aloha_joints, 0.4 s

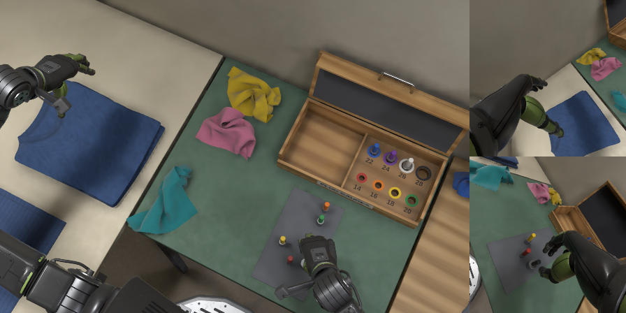R joints 37 59 -41 139 55 -76 30, 366 -160 951, 0 0 -100, 82 58 1, 31, tips 14 24 124, 24 70 125, 6 70 125, -10 41 66, -21 39 59. L joints 3 109 24 97 104 -77 15, 420 450 1226, 0 0 -100, -100 -1 0, 96, tips 15 12 123, 21 -106 124, 4 -106 125, -13 -107 122, -28 -104 102. Torso joints 432. Base. Camera 84 -174 2371, 29 19 -94, 45 -89 -4
[0.053, 1.899, 0.413, 1.696, 1.817, -1.342, 0.265, 1.00, 0.015, 0.012, 0.123, 0.021, -0.106, 0.124, 0.004, -0.106, 0.125, -0.013, -0.107, 0.122, -0.028, -0.104, 0.102, 0.644, 1.023, -0.718, 2.424, 0.954, -1.324, 0.526, 0.32, 0.014, 0.024, 0.124, 0.024, 0.070, 0.125, 0.006, 0.070, 0.125, -0.010, 0.041, 0.066, -0.021, 0.039, 0.059, 0.432, 0.000, 0.000, 0.000]

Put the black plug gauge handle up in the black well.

[0.053, 1.899, 0.413, 1.696, 1.817, -1.342, 0.265, 1.00, 0.015, 0.012, 0.123, 0.021, -0.106, 0.124, 0.004, -0.106, 0.125, -0.013, -0.107, 0.122, -0.028, -0.104, 0.102, 0.611, 1.031, -0.728, 2.422, 0.922, -1.294, 0.523, 0.32, 0.015, 0.024, 0.124, 0.024, 0.070, 0.125, 0.006, 0.070, 0.125, -0.010, 0.040, 0.065, -0.021, 0.039, 0.059, 0.432, 0.000, 0.000, 0.000]
